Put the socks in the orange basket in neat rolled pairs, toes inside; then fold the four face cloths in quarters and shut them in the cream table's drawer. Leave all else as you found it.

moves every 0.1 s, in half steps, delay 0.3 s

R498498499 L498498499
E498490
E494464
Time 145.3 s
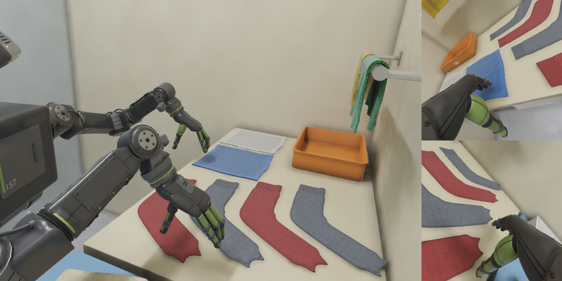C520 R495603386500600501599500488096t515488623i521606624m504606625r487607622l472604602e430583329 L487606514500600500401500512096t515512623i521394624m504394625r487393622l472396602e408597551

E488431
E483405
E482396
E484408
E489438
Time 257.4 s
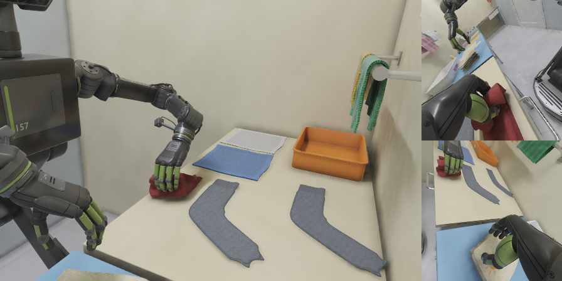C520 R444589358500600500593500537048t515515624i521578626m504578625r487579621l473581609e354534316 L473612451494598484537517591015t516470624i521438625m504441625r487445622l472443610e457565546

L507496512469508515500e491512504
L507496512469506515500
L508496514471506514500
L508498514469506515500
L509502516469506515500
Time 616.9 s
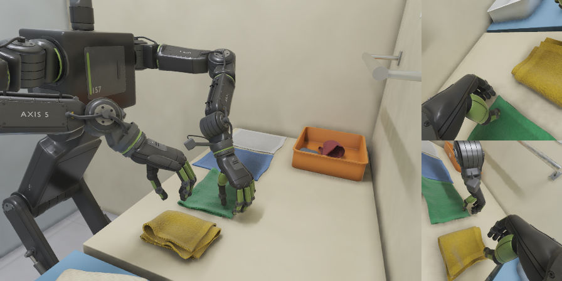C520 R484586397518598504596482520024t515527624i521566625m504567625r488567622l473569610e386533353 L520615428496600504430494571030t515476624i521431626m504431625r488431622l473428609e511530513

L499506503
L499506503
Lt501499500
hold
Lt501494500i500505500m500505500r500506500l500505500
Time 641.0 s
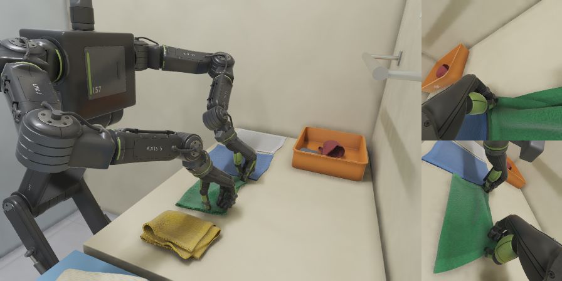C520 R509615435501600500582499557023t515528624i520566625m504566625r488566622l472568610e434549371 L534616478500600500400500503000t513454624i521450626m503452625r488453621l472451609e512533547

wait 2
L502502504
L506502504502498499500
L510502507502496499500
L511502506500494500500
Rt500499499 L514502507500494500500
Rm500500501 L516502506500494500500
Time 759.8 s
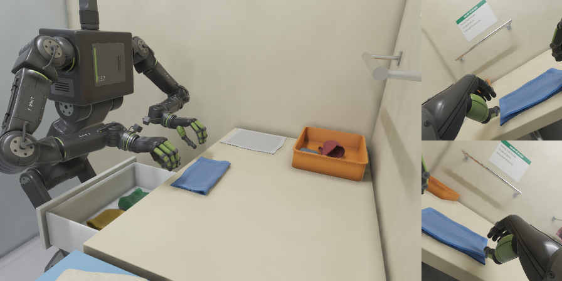C520 R475603472565574484568433470020t515529624i521564625m504565625r487564622l472567609e384578423 L493603519556574462432567529021t515471624i521436625m504435625r488435622l472434609e465579620

R509492500501494508500 L514492511505500507500i500498500
R511490500503492512500 L520488515507500510500
R513488501502490514500 L525488517507498512500
R518486501503488516500 L531486521508498514500
R520484502502486521500 L535486526509500516500
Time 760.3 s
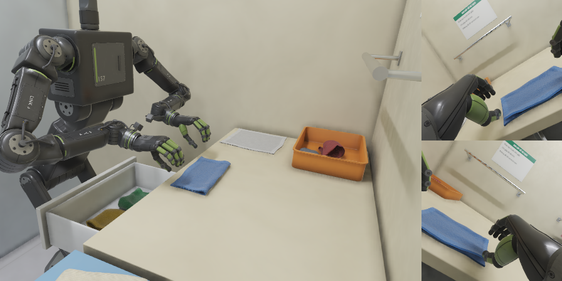C520 R477603472563577487572437473040t515520624i521574625m504575625r487574622l472576609e384577421 L496602521553577465429563531034t515478624i521429625m504428625r488427622l472426609e466577621

R523484503503484523500 L536486528509500516500
R524484505503482523500 L536486528509498516500
R522486506503482523500e537460484 L535488526509498516500
R521488508503482523500e539458485 L538492527511498515500
R520492511502482521500 L538494527511500515500
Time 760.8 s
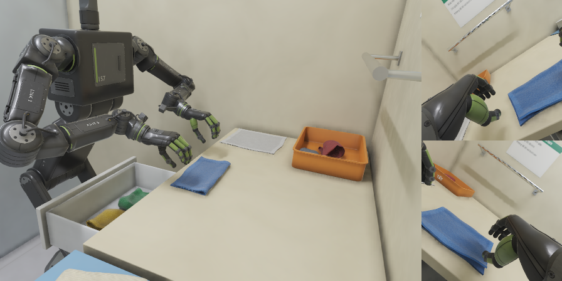C520 R482600473549587497585451482040t515519624i521574625m504575625r487574622l472576609e390570417 L505599528542586472421550535034t515478624i521428625m504428625r488427622l472426609e471568626

R521496513499478518500 L539494529509500516500
R520498515496476515500 L541496530508498514500
R521496517495474513500 L543496529509498511500e509464511
R521496519495474513500 L543496529509500511500
R521496519495474513500 L546496530510500513500
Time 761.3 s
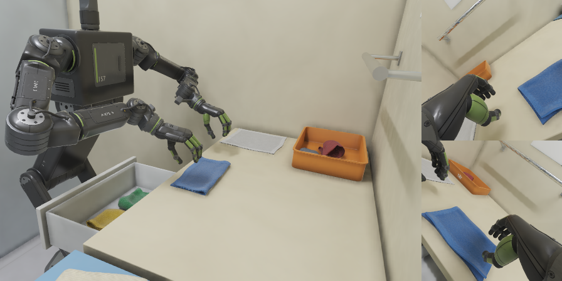C520 R488598476530595504595470501040t515519624i521574625m504575625r487574622l472576609e401559414 L516598537528594481414534537035t515478624i521428625m504428625r488427622l472426609e474556632

R520498520495474513500 L546498530510500513500
R521496524495474513500 L546496530509500511500
R522496525494474511500 L544498531509500511500
R520496526494474511500 L544496531507498512500
R520496526497474512500 L544496531507498512500
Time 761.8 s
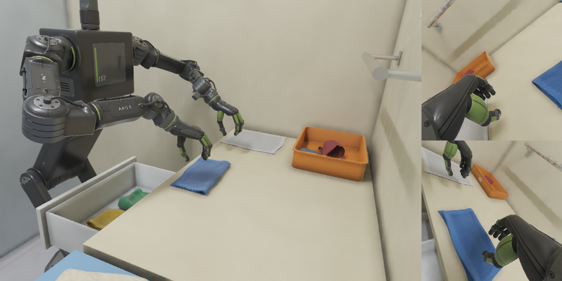C520 R493598481518598505595481524040t515519624i521574625m504575625r487574622l472576609e409553414 L527598544518598489411521539035t515478624i521428625m504428625r488427622l472426609e476549633

R518496527497474512500 L542496532509500511500
R517496530496474511500e548472525 L540498531508502509500
R518498531493474509500 L537502530507502510500
R516498532494472507500 L530510528504502509500
R516500532496472506500 L526514526502502506500
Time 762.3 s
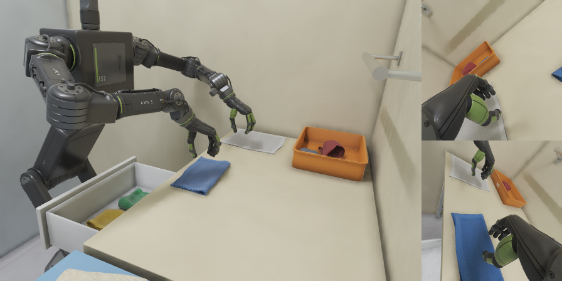C520 R499598490505600503587494550040t515519624i521574625m504575625r487574622l472576609e424545420 L541598554506600497409507540035t515478624i521428625m504428625r488427622l472426609e478545633

R514504533495472504500 L520516522503504503500
R515506535493472505500 L515514515
R516508537493472505500 L508508509501502502500
R517508539495472504500 L503504507
R517508539495472504500
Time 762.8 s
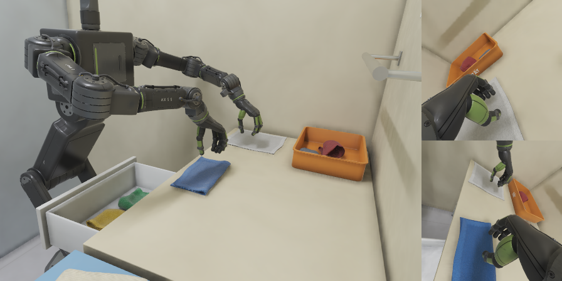C520 R504600499499600497571503570040t515519624i521574625m504575625r487574622l472576609e434542429 L548602561501600500410501543035t515478624i521428625m504428625r488427622l472426609e479545632

R515510535495474504500 L498498501
R512508532497478503500
R509506526496482502500
R507504521496484502500
R505504517498488501500
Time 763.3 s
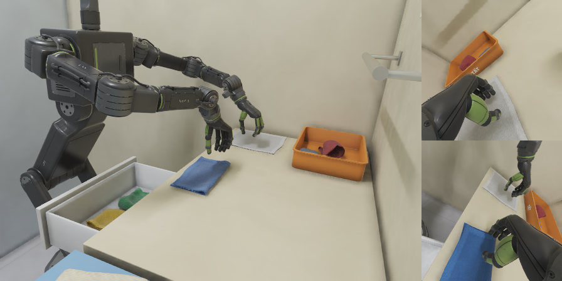C520 R509603509495600492552509585040t515519624i521574625m504575625r487574622l472576609e443544441 L548603562500600500410500543035t515478624i521428625m504428625r488427622l472426609e479545632

R503502512500492500500
R501500506498496501500
hold
hold
hold
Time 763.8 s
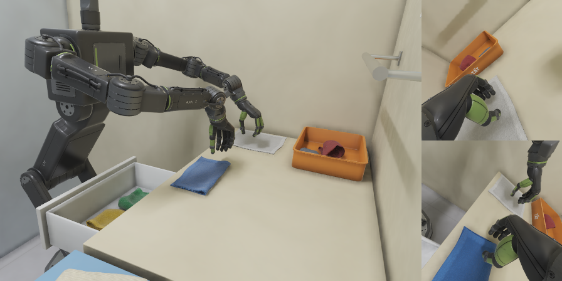C520 R511604513495599490543511590040t515519624i521574625m504575625r487574622l472576609e446545448 L548603562500600500410500543035t515478624i521428625m504428625r488427622l472426609e479545632

hold
hold
R497498497e503494501 L497496497
hold
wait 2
R494506502502498499500 L497496499
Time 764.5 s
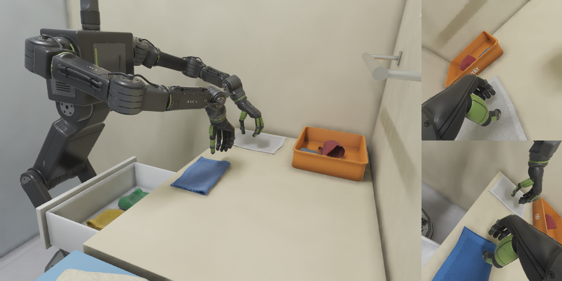C520 R511604513495599489543512590040t515519624i521574625m504575625r487574622l472576609e447544447 L548603562500600500410500543035t515478624i521428625m504428625r488427622l472426609e479545632

R492516506502494499500
R489526509500492500500
R490530511500492500500
R492534506500492500500
R496534502
R497530499
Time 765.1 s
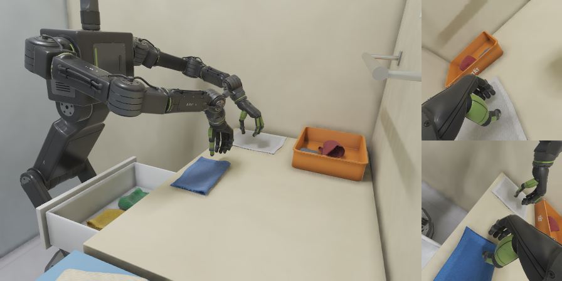C520 R509607514495599490540511591040t515519624i521574625m504575625r487574622l472576609e446546448 L548603562500600500410500543035t515478624i521428625m504428625r488427622l472426609e479545632

R497522499
R496512500
hold
hold
R494504492496500502500t500505500i501496500m500495500r500494500l500495500
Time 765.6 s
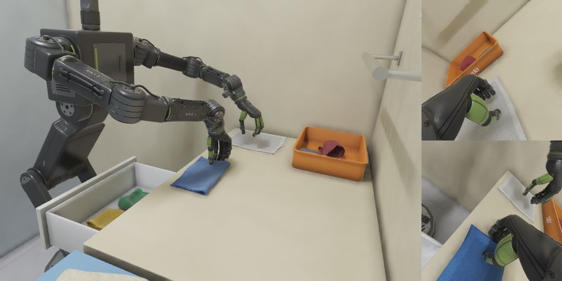C520 R509616515496599490537511592040t515519624i521573625m504574625r487574622l472576609e446551451 L548603562500600500410500543035t515478624i521428625m504428625r488427622l472426609e479545632

R493504488494500502500
R492504486493500503500t500505500i500496500m500495500r500494500l500495500
R493504488493500503500t500504500i500496500m500495500r500494500l500495500
R493504490493500503500t500504500m500495500r500494500l500495500
R493504490492500501500t500504500i500497500m500495500r500494500l500495500
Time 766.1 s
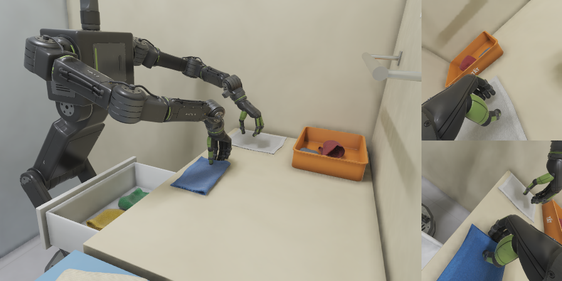C520 R509616514495599488536512592033t515523624i521570625m504570625r487569622l472572609e446550451 L548603562500600500410500543035t515478624i521428625m504428625r488427622l472426609e479545632

R493504490490500502500t500504500i500497500m500495500r500494500l500495500
R493504490489500505500t500504500i500497501m500495500r500494500l500495500
R496504491489500505500t500505500i500497501m500495500r500494499l500495500
R497504493489500505500t500505500i500497501m500495500r500494499l500494500
Rt500505500i500495500m500494500r500494500l500494500
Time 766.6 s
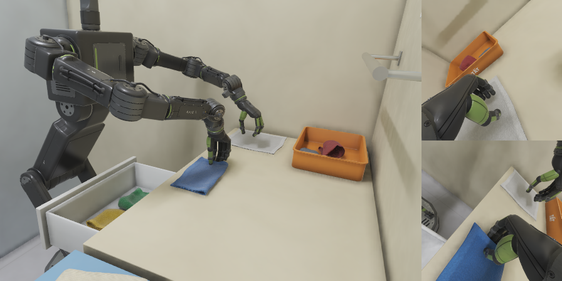C520 R508616513493598482536519591021t515528624i521565625m504563625r487560622l472564609e447549452 L548603562500600500410500543035t515478624i521428625m504428625r488427622l472426609e479545632

R495504493t500505500i500495500m500494500r500495500l500494500
Rt500506499i500495500m500494499r500495500l501494500
Rt500507499i500496500m500493499r500496500l501494500
Rt500503499i500495500m500492499r500497500l500495500
Ri500495500m500492499
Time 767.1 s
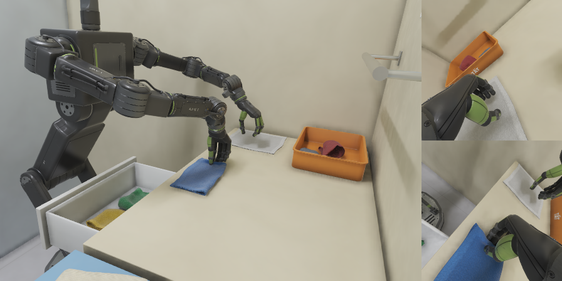C520 R508616512491597477535525590010t515532625i521559625m504557626r487551622l472556609e448548454 L548603562500600500410500543035t515478624i521428625m504428625r488427622l472426609e479545632

Ri500494500
Ri500494499
Rt500504499i500497499m501496498
Rt500511497i499495498m501495497
Rt501518495i499493497m501493497
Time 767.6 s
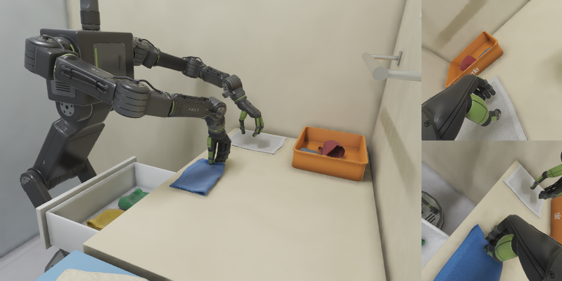C520 R508616512491597477535525590003t516533625i521552626m503550627r487547622l472549609e448548453 L548603562500600500410500543035t515478624i521428625m504428625r488427622l472426609e479545632

R495492498502500499500t501521493i499490496m501492496
R496482495506500498500e496490486
R495468493511500495500
R493458490515500494500
R493456488517500493500
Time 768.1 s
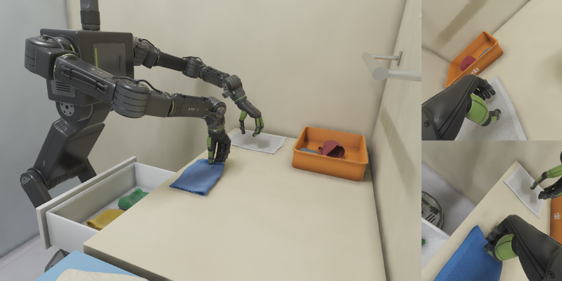C520 R507615511491597478535524590000t516535625i521551626m504548626r487547622l472549609e448548453 L548603562500600500410500543035t515478624i521428625m504428625r488427622l472426609e479545632

R493460483517500493500
R489464481519500494500
R488466477519500494500
R485470471518500492500
R485472470518500492500
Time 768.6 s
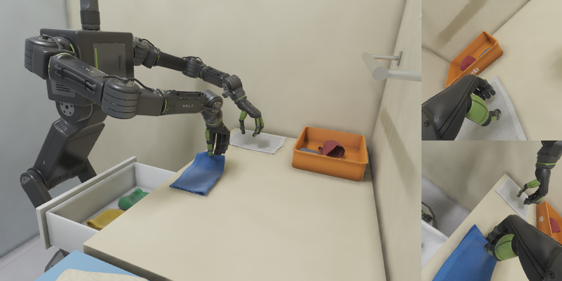C520 R507606509497600491536509593000t516536624i522551626m504548626r487547622l472549609e444546443 L548603562500600500410500543035t515478624i521428625m504428625r488427622l472426609e479545632

R486480473515500495500
R489486481510500498500
R493494490
R497496497
hold
